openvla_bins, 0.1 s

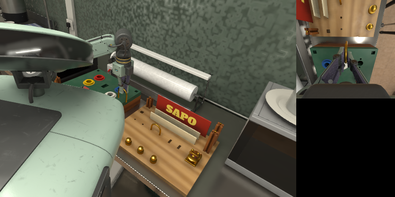R -120 -43 914, -9 80 60, -61 43 -67, 6. Base. Camera 704, 11 -80 -59

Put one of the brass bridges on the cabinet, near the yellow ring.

111 119 131 129 128 128 1 128 128 128
